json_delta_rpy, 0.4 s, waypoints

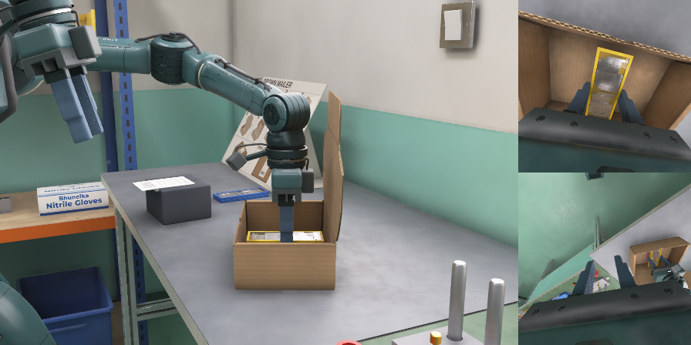R 327 -162 265, 27 2 -96, -2 100 2, 36. L 571 73 45, 0 -1 -100, 1 100 -1, 49. Base. Camera 555 -816 358, -3 97 -22, 100 3 -1

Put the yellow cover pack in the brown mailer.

{"right": {"position": {"x": 0.0, "y": 0.1, "z": 0.6}}, "left": {"position": {"x": 1.3, "y": 0.2, "z": -14.8}, "rotation": {"roll": -0.1, "pitch": -0.1, "yaw": 0.0}, "grip": 0.62}}
